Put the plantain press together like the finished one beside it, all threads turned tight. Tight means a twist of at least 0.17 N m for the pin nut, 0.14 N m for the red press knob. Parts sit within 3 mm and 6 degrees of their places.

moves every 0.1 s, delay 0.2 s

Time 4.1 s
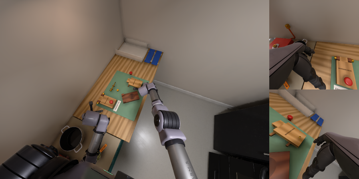C564 R525703348500600500538500592096t515488623i526605624m505606625r484606622l460602603e537606261 L425670282515592538594476522096t515512623i526395624m505394625r484394622l460398603e433645192

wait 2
R503501501502500500500
R507503504504501501500
R512505506506501501500
R517508507509501502500
R521508509512501502500
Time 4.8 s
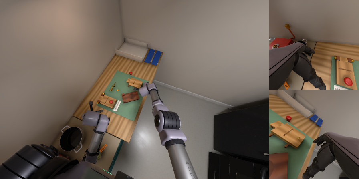C564 R527705349499600505539496592096t515488623i526605624m505606625r484606622l460602603e538609260 L425670282515592538594476522096t515512623i526395624m505394625r484394622l460398603e433645192

R527509508515501502500
R529509505517500503500
R534509503519499503500
R536509498519498502500
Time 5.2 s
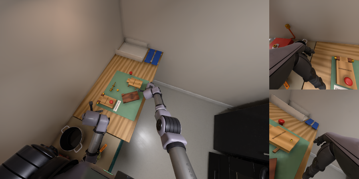C564 R537708353496597524540479589096t515488623i526605624m505606625r484606622l460602603e543616255 L425670282515592538594476522096t515512623i526395624m505394625r484394622l460398603e433645192

R537508493520496502500
R539505486522493503500
R543499478523491503500e520533461
R547490473522490503500e520533455
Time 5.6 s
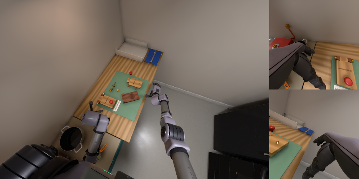C564 R552710352490586550536456582096t515488623i526605624m505606625r484606622l460602603e550628244 L425670282515592538594476522096t515512623i526395624m505394625r484394622l460398603e433645192

R548478474520490503500e520528456
R548467478516491503500e520522460
R546461478513492503500
R541458475509491503500
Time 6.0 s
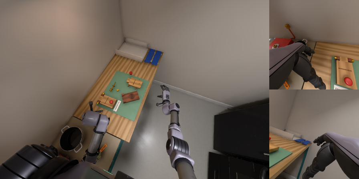C564 R571702342479569569527436572096t515488623i526605624m505606625r484606622l460602603e559639227 L425670282515592538594476522096t515512623i526395624m505394625r484394622l460398603e433645192

R535458471505489503500
R528459468502488502500
R522461466499488500500
R518461463496488497500
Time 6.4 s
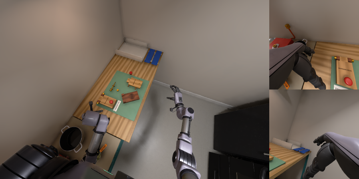C564 R585685331466562570519431570096t515488623i526605624m505606625r484606622l460602603e566644212 L425670282515592538594476522096t515512623i526395624m505394625r484394622l460398603e433645192

R516461464494489494500
R515462464492490491500
R513463465491492489500
R511464466490493487500
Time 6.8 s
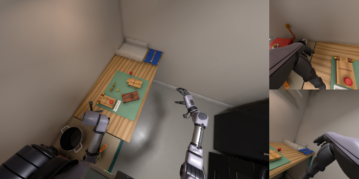C564 R592670315461571559502437577096t515488623i526605624m505606625r484606622l460602603e574645198 L425670282515592538594476522096t515512623i526395624m505394625r484394622l460398603e433645192

R508467468491495487500
R506468470491497487500
R504471471491499488500
R502474474492500490500
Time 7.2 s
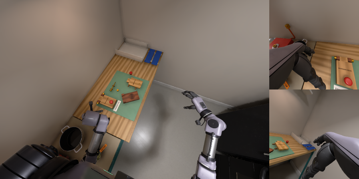C564 R596656301472585546485449585096t515488623i526605624m505606625r484606622l460602603e582642186 L425670282515592538594476522096t515512623i526395624m505394625r484394622l460398603e433645192

R501476477493501491500
R501478480494501491500
R500481483496501493500
R499486486497501494500
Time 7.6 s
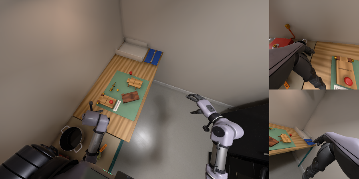C564 R597646291485592537480461590096t515488623i526605624m505606625r484606622l460602603e587639179 L425670282515592538594476522096t515512623i526395624m505394625r484394622l460398603e433645192

R499490490497502496500
R499493494498501497500
R500496497
hold
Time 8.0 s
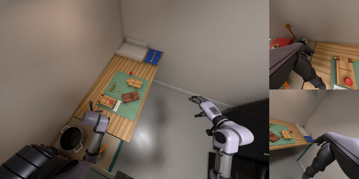C564 R597642286492594533479466592096t515488623i526605624m505606625r484606622l460602603e590637176 L425670282515592538594476522096t515512623i526395624m505394625r484394622l460398603e433645192

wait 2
Lt500503499i500496498m500498499
Lt500511495i502486492m500491495r500495498l500498499
Lt500519489i502479486m500485490r499486492l498492494
Lt500521486i503478484m500478484r498478485l496484487
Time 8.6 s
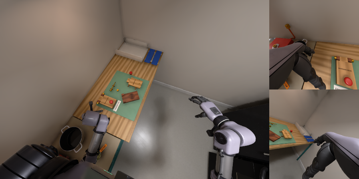C564 R597641286492594533479466592096t515488623i526605624m505606625r484606622l460602603e590637176 L425670282515592538594476522096t515513623i526394624m505393625r484394622l460398603e433645192

Lt500515489i502485486m500485488r498479483l496482484
Lt500509493m500491493l496483483
Li501496495m500494494
Lr500498497l499496495
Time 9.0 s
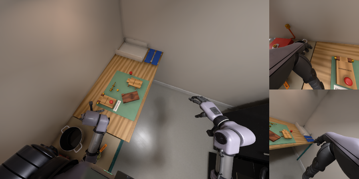C564 R597641286492594533479466592096t515488623i526605624m505606625r484606622l460602603e590637176 L425670282515592538594476522096t515535609i529371608m505372610r481371606l457382590e433645192

Lt500501499i500502502m500502502r500502502l501503503
L503502501499503500500t500498501i499506506m500507507r501506505l501506507
L506505503497506499500t500494504i499510509m500511510r501509508l502509510
L512510506495512498500t500492507i499511509m500511509r501510509l502509509
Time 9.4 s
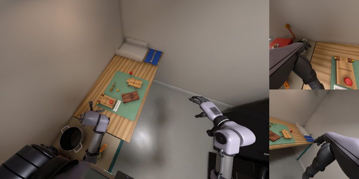C564 R597641286492594533479466592096t515488623i526605624m505606625r484606622l460602603e590637176 L425670282515592537595476522096t515537608i529369606m505369608r481369603l456378586e434645192

L516513509492518497500t500489508i499511508m500511508r501511509l502509508
L523517512490524496500t500490507i499505504m500505504r501510508l501504504
L526519513489528495500t500496503i499505503m500505503r501505503l501503503
L528520513489530495500i500504503r500503502
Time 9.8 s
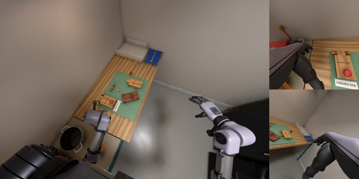C564 R597641286492594533479466592096t515488623i526605624m505606625r484606622l460602603e590637176 L431675284524594525596474505096t515527615i527382617m505383619r483381614l458389597e435646196

L527518512490531495500
L528517512491532495500t500499500r500501501
L528516512491532494500t500498500
L528515511492533494500t500496501
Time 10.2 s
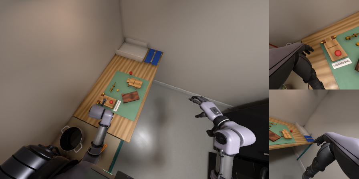C564 R597641286493594533479466592096t515488623i526605624m505606625r484606622l460602603e590637176 L442683288535594498589466469096t515524618i527386620m505386621r483385617l459391599e437649204

L527513511493534494500t500499500i500501500m500501500
L526512511495534494500t500493503i500505502m500503501
L526511512496534493500t500499500i500500499m500500501
L526510512497535493500t500495502i500502501m500501500
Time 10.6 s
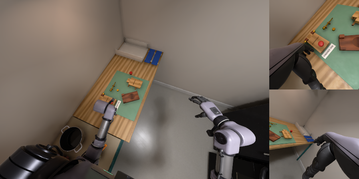C564 R597641286493594533479466592096t515488623i526605624m505606625r484606622l460602603e590637176 L454689292535589470563454437096t515521618i527388620m505386621r483386617l459391599e439651212

L525509511498535493500t500502499i500497498m500498499
L524508511499535492500i500498499
L523506511501534492500i500498499
L522504512502533492500
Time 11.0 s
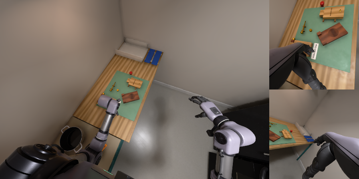C564 R597641286493594533479466592096t515488623i526605624m505606625r484606622l460602603e590637176 L464693296524584451520447418096t515518619i527389620m505387621r483386617l459391599e442652221

L523504512503534492500
L521503514504533491500
L521503514505532490500
L520501515506532490500
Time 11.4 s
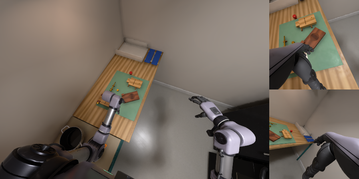C564 R597641286493594533479466592096t515488623i526605624m505606625r484606622l460602603e590637176 L473695301508584446473449418096t515520619i527387620m505386620r483386617l459391599e445652230

L521500515507533490500
L521499515509532489500
L520499516510530489500
L520498516510529489500
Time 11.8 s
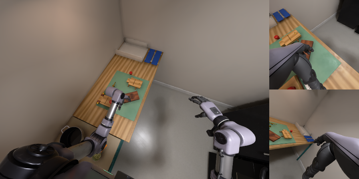C564 R597641286493594533479466592096t515488623i526605624m505606625r484606622l460602603e590637176 L481695307496588453432463437096t515520619i527387620m505386620r483386617l459391599e447651239

L521497518511530488500
L521496518512528487500
L521495518513527487500
L520494516513524488500
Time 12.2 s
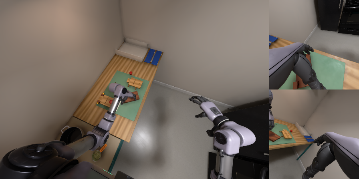C564 R597641286493594533479466592096t515488623i526605624m505606625r484606622l460602603e590637176 L489695315494595469407483467096t515520619i527387620m505386620r483386617l459391599e450649248

L517494514512521489500
L512496510508515492500
L508497507505509495500
L504499503503504498500
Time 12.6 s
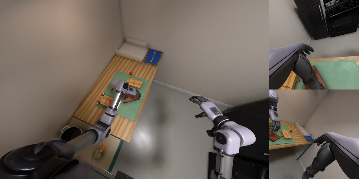C564 R597641286492594533479466592096t515488623i526605624m505606625r484606622l460602603e590637176 L497693322502599486400502498096t515520619i527387620m505386620r483386617l459391599e451647255

hold
hold
hold
B501499501
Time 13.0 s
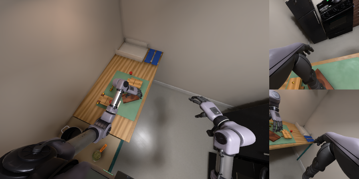C564 R597641286492594533479466592096t515488623i526605624m505606625r484606622l460602603e590637176 L499692323505599490400505504096t515520619i527387620m505386620r483386617l459391599e452646255

B503496504
B506491510
B509486516
B513480522
B516475527
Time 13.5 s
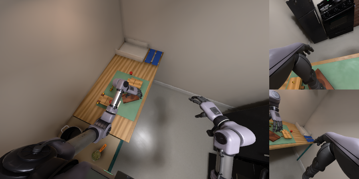C564 R598641287492594533478466591096t515488623i526605624m505606625r484606622l460602603e593637178 L499692323505599490400505503096t515520619i527387620m505386620r483386617l459391599e453646255

B520470532
B523466537
B527461542
B530457548
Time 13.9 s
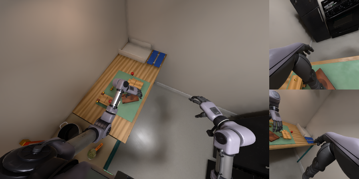C563 R596642290492594533477466591096t515488623i526605624m505606625r484606622l460602603e594638182 L497693325505599490400505502096t515520619i527387620m505386620r483386617l459391599e453647256

B532454551
B535451555
B538447559
L501499501 B540445561
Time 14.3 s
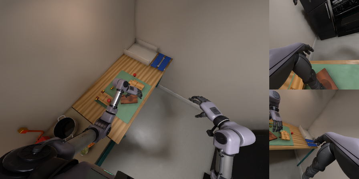C564 R597644294491594533476466591096t515488623i526605624m505606625r484606622l460602603e598639186 L498694327505599490400505500096t515520619i527387620m505386620r483386617l459391599e455648258

B541443564
B542441566
B543440568
B545439569
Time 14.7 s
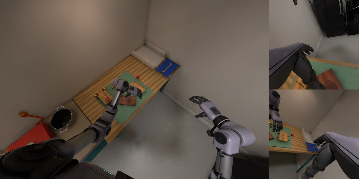C565 R600643291491594533476466591096t515488623i526605624m505606625r484606622l460602603e601638184 L500693324505599490400505500096t515520619i527387620m505386620r483386617l459391599e458648255

B547436572
B547436572
B546436572
B545438569
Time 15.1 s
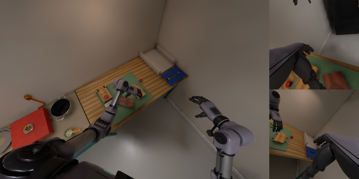C564 R599641298491594533474466590096t515488623i526605624m505606625r484606622l460602603e603636191 L499691329505599490400505498096t515520619i527387620m505386620r483386617l459391599e458645258

B544439568
B543440567
R499500500 B543441567
B542443564
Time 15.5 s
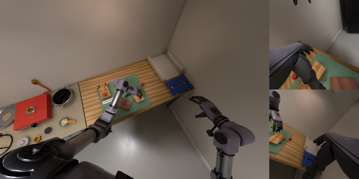C565 R602644293491594533474466591096t515488623i526605624m505606625r484606622l460602603e604639186 L502694325505599490400505499096t515520619i527387620m505386620r483386617l459391599e460649255

B539446560
B537448559
B534452554
B532455550
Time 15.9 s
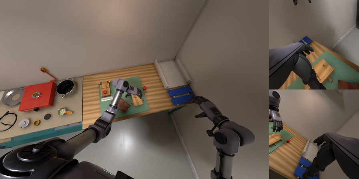C564 R599642293491594533475466591096t515488623i526605624m505606625r484606622l460602603e600638186 L499693326505599490400505500096t515520619i527387620m505386620r483386617l459391599e457647256

B528459545
B525463541
B522468536
B519472530
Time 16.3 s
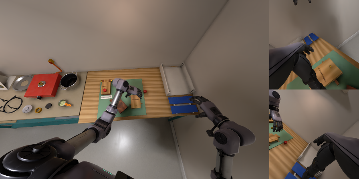C564 R600643288492594533476466591096t515488623i526605624m505606625r484606622l460602603e598639180 L500694323505599490400505501096t515520619i527387620m505386620r483386617l459391599e456648253

B515477525
B512482520
B509487515
B505492508
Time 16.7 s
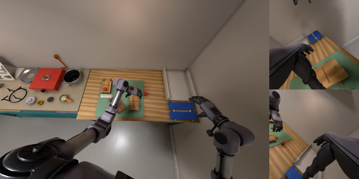C565 R596645286492594533478466591096t515488623i526605624m505606625r484606622l460602603e591640177 L497695322505599490400505503096t515520619i527387620m505386620r483386617l459391599e451650254

hold
hold
hold
hold
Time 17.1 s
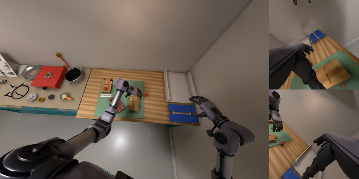C564 R597644284492594533478466592096t515488623i526605624m505606625r484606622l460602603e590639174 L498695321505599489400505503096t515520619i527387620m505386620r483386617l459391599e452649252

hold
R500501500 L500501500
R500506500e500506500 L500506500e500506500
R500514500e500514500 L500514500e500514500
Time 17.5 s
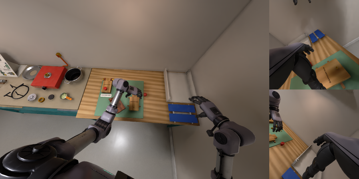C564 R597644284492594533478466592096t515488623i526605624m505606625r484606622l460602603e590639174 L498695321505599490400505503096t515520619i527387620m505386620r483386617l459391599e452649252

R500522500e499521500 L500522500e500521500
R500527500e498524500 L500526500e500522500
R500528500e497525499 L500527500e500523500
R500524500e499523500 L500524500e500522500
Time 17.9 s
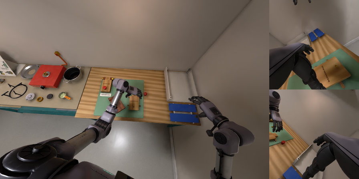C564 R594646283493594533480466592096t515488623i526605624m505606625r484606622l460602603e585641173 L496697321504599489400505505096t515520619i527387620m505386620r483386617l459391599e448650254

R500520500e501521500 L500521500e500522500
R500521500e501521500 L500521500e500522500
R500519500e502521500 L500519500e500522500
R500512500e504517501 L500513500e500519500
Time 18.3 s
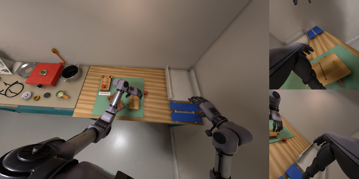C565 R597647285492594533479466592096t515488623i526605624m505606625r484606622l460602603e589641174 L499697322505599490400505504096t515520619i527387620m505386620r483386617l459391599e452650254

hold
L500500500
hold
hold
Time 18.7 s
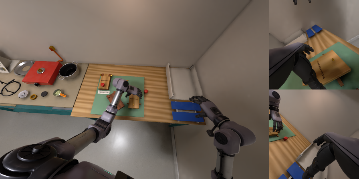C564 R597645289493594533479466592096t515488623i526605624m505606625r484606622l460602603e590641179 L499696326505599490400505504096t515520619i527387620m505386620r483386617l459391599e452651258

hold
L501506499i500499500m500499500r500501501l500501500
L502513497500501500500t500495502i500501500m500501500
L503521495t500499501i500500501m500501501
L503526494500501500500t500496502i500502501
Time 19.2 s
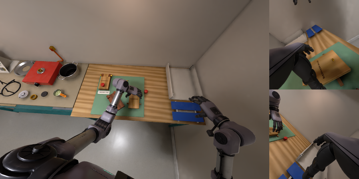C564 R597646289492594533479466592096t515488623i526605624m505606625r484606622l460602603e590641179 L499698326504599489400505504096t515520619i527386620m505385621r483386618l459393600e452651258

L502526495t500490503i500505502m500503501
L501521497t500501499i500501500m500501500
L501514499l499495496
L501507500m500499500
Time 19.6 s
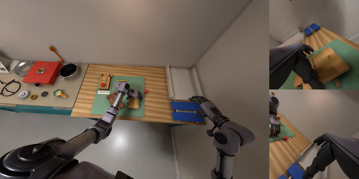C564 R597646289492594533479466592096t515488623i526605624m505606625r484606622l460602603e590641179 L500708324504599489400505505096t515513621i526390621m505388621r483387618l460395601e453651257

L500503500t500503499l499497498
Ll499497498
Ll499497498
Lt500499501m500501501r500504502l501506504
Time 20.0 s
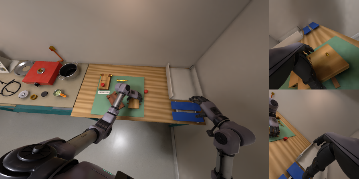C564 R597646289492594533479466592096t515488623i526605624m505606625r484606622l460602603e590641179 L500711324504599489400505505096t515519619i527388620m505387621r483387618l459393600e453651257

Lt500496503i500504503m500505503r501507503l502510506
Lt500492504i499507504m500508504r501510503l503512507
Lt500490504i499510505m500510503r501511502l502509505
Lt500498501i499511503m500511501r501511501l499497498
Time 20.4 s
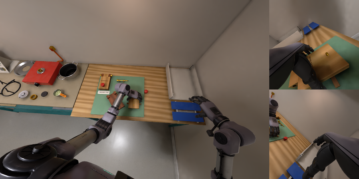C564 R597646289492594533479466592096t515488623i526605624m505606625r484606622l460602603e590641179 L500711324504599489400505505096t515517621i527389622m505390623r484392621l460398603e453651257

Li500503501m500511500r501510500l499496498
L500501499t500498501i500499500m500499500r500499500l499497498
Lt500487504i500499500m500499500r500499500l500498499
Li500502500m500498500
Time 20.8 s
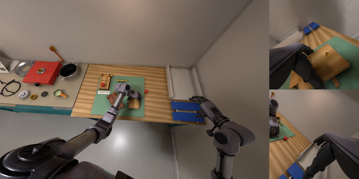C564 R597646289492594533479466592096t515488623i526605624m505606625r484606622l460602603e590641179 L500710324504599489400505505096t515518621i526397625m505401625r485402622l460397603e453651257

Li500505502m500503501
Lm500504501l500501501
Lt500493502r500503501
Li499506502m500504500
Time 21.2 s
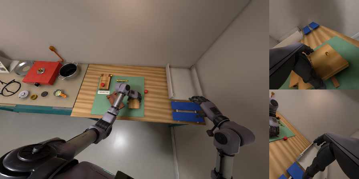C564 R597646289492594533479466592096t515488623i526605624m505606625r484606622l460602603e590641179 L500710324504599489400505505096t516513623i526393624m505398625r484398621l460396602e453651257

Ll500501500
hold
Lr500501500l500501501
Ll500501501
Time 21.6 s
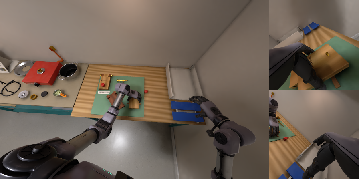C564 R597646289492594533479466592096t515488623i526605624m505606625r484606622l460602603e590641179 L500710324505599489400505505096t516514622i526394624m505399625r484399622l461400604e453651257

hold
Lr500502500l499500500
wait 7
L500500500
L500498500
L499493500
L497489499500499500500
